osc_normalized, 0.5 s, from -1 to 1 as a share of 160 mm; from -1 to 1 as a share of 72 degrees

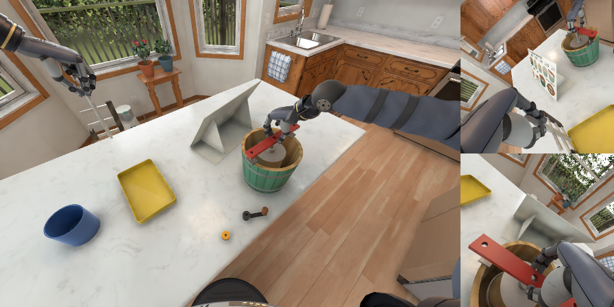R 566 -174 261, 0 0 -100, 80 60 0, 27, tips 15 25 124, 23 67 125, 6 67 125, -10 43 56, -22 42 51. L 595 391 427, 0 0 -100, -60 80 0, 1, tips 16 -38 124, 24 -51 126, 7 -56 125, -10 -43 56, -22 -42 51. Base. Head -2 48. Camera 129 -3 664, 67 -2 -74, -4 -100 0

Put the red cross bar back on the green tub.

[0.094, -0.026, 0.003, 0.000, 0.001, 0.007, 0.74, -0.007, -0.005, 0.005, 0.000, 0.000, 0.000, -0.004, -0.006, 0.000, 0.000, 0.000, 0.000, 0.000, 0.000, 0.000, 0.000, 0.000, 0.000, 0.000, 0.000, 0.000, 1.00, 0.000, 0.000, 0.000, 0.000, 0.000, 0.000, 0.000, 0.000, 0.000, 0.000, 0.000, 0.000, 0.000, 0.000, 0.000, 0.000, 0.000, 0.000, 0.000, 0.000]
